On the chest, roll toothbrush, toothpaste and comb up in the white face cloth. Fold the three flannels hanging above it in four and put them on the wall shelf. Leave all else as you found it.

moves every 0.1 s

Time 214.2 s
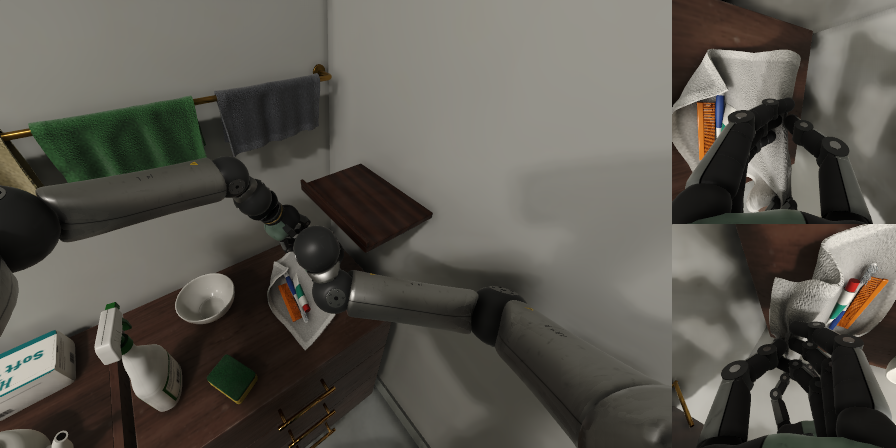C542 R498632361505583556423539449000t500494644i523515644m500512649r477494643e573607310 L479636389532587538572452549001t500509646i523502645m500490649r477484645e410552305 E492542

hold
hold
hold
hold
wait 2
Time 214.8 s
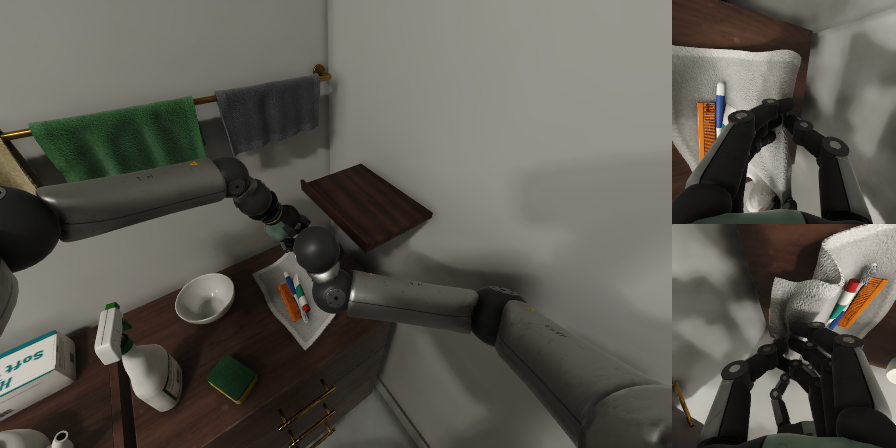C542 R498632361505583556423539449000t500494644i523515644m500512649r477494643e573607310 L479636389532587538572452549001t500509646i523502645m500490649r477484645e410552305 E492542

R504504501501500499500 L503503501501500499500
R508510504501500497500 L507508503502500497500
R512517508501501495500 L511514505503500495500
R515521510501501494500 L514519507504500494500
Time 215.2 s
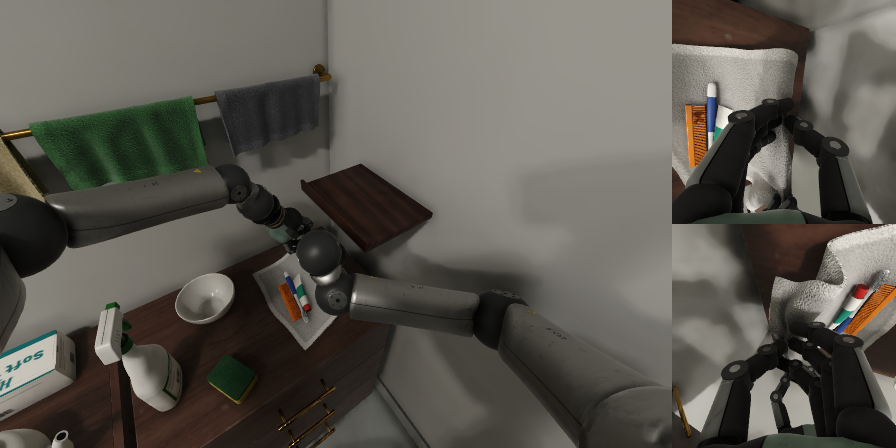C542 R501636363507582557424542449000t500494645i523515644m500512649r477494643e574608309 L481638391535585540571448548001t500509646i523502645m500490649r477484645e411556306 E492542

R517523510502501494500 L515521508505500494500
R518524511502501494500e503508492 L515522509505500494500
R518524510502501494500e501509492 L515522509505500494500
R517524510502501495500e500511490 L515522508504500494500
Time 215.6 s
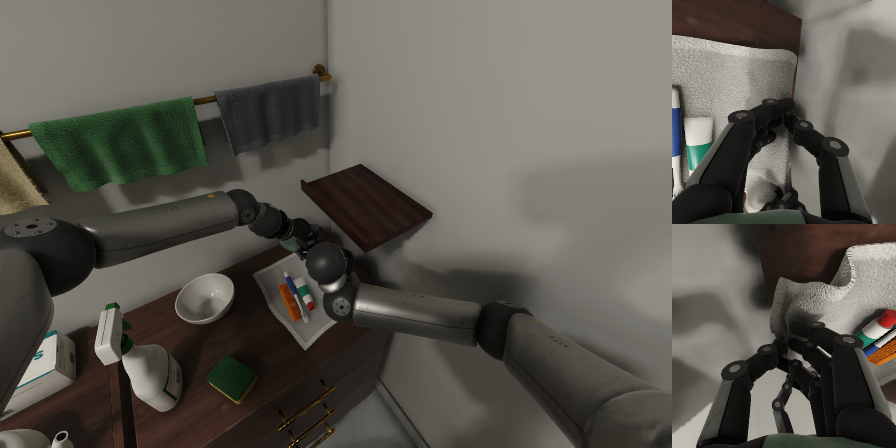C542 R508647368516580558428550452000t500494644i523515644m500512649r477494643e576611305 L488648395542579545566439544001t500509646i523502645m500490648r477484645e414566306 E492542

R516525510501501495500 L515523507503500496500
R515525509501501496500 L513523508502500498500
R514526508500502497500 L511524506
R510525506499502498500 L507522503
